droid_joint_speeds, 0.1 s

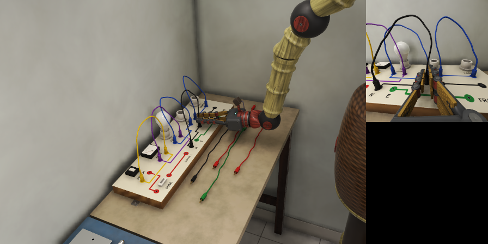R joints 15 46 81 43 158 71 3, 718 -85 73, 98 10 -15, 10 -99 1, 9. Torso joints 393. Base. Camera 145 1004 878, 43 -71 -55, -88 -46 -9

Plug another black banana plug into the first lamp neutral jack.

[0.00, 0.00, 0.00, 0.00, 0.00, 0.00, 0.00, 0.95, 0.000, 0.000, 0.000, 0.00]
